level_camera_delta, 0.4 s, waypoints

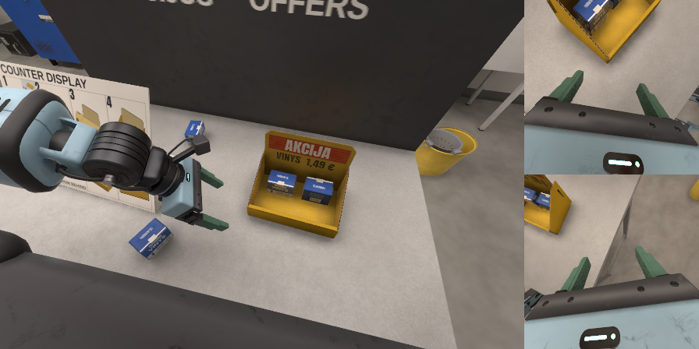R 443 299 106, -18 81 56, 95 -1 31, 80. L -92 399 233, 53 84 11, 21 0 -98, 96. Base. Head 12 52. Camera 1298, 0 79 61, 100 0 0

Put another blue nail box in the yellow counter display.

R500499500500500500500 L400506476500553500504 B500500500
